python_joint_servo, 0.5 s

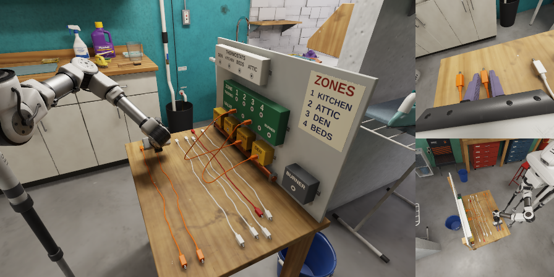R joints -67 96 125 116 131 98 -148, 619 287 16, 0 77 -63, 100 -1 -1, 22. Torso joints 608. Base. Camera 494 -615 585, 34 78 -52, 91 -40 0
arm.servo_j([-1.171, 1.674, 2.188, 2.030, 2.285, 1.712, -2.576])
arm.gripper.move(0.022)
torso.move(0.608)
base.move(0.000, 0.000, 0.000)

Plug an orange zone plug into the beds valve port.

arm.servo_j([-1.170, 1.671, 2.192, 2.029, 2.290, 1.711, -2.581])
arm.gripper.move(0.000)
